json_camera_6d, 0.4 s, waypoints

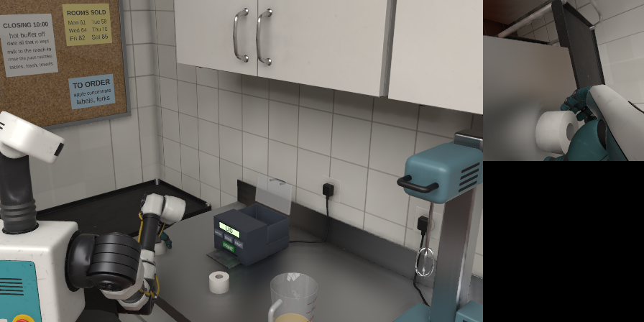R -287 286 1709, 15 70 70, -95 -10 31, 69, tips 15 5 124, 21 89 125, 4 89 125, -12 89 122, -27 89 109. Camera 840, 0 -95 -32
{"arm": {"position": [-0.287, 0.286, 1.709], "rotation": [-0.286, 0.710, -0.644, -0.946, -0.102, 0.308], "gripper": 0.069, "thumb": [0.015, 0.005, 0.124], "index": [0.021, 0.089, 0.125], "middle": [0.004, 0.089, 0.125], "ring": [-0.012, 0.089, 0.122], "little": [-0.027, 0.089, 0.109]}}

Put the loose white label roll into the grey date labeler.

{"arm": {"position": [-0.287, 0.283, 1.709], "rotation": [-0.286, 0.710, -0.644, -0.946, -0.101, 0.308], "gripper": 0.071, "thumb": [0.015, 0.002, 0.124], "index": [0.021, 0.091, 0.125], "middle": [0.004, 0.092, 0.125], "ring": [-0.012, 0.092, 0.122], "little": [-0.028, 0.093, 0.107]}}
